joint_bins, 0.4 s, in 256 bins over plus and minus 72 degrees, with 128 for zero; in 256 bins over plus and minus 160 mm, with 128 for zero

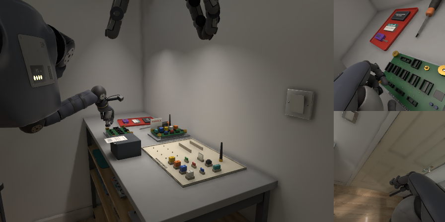R joints 118 73 -77 131 91 -95 58, 400 -270 454, 0 0 -100, 100 0 0, 96, tips 15 -12 123, 21 106 124, 4 106 125, -13 107 122, -28 104 102. L joints -32 14 59 118 11 -80 41, 157 629 71, 0 0 -100, -10 -99 0, 19, tips 17 -23 106, 17 -70 108, 7 -44 74, -10 -41 65, -22 -40 59. Torso joints 820. Base. Camera 390 -574 414, 6 97 -21, 100 -6 0

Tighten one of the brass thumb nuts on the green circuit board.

128 128 128 128 128 128 128 255 128 128 128 128 128 128 128 128 128 128 128 128 128 128 128 150 124 113 129 87 90 171 50 128 128 128 128 128 128 128 128 128 128 129 129 128 128 128 128 128 128 128
